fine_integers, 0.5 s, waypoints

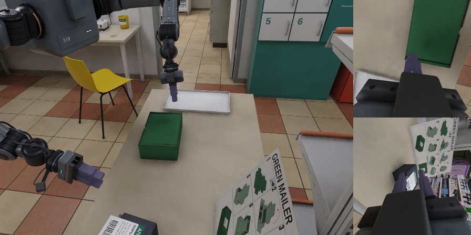R 511 -448 145, 90 20 -38, 37 7 93, 30. L 529 47 167, 25 -31 -92, -93 -34 -14, 0. Base. Camera 963 -779 722, -38 72 -58, 90 44 -3
51059,-44845,14470,13585,16727,11309,3009,52883,4659,16659,24117,-17432,5959,0,0,0,0

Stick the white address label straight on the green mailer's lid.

55202,-54547,8828,12434,15148,12653,3009,52907,4681,16656,24117,-17426,5936,37,6,-1,0
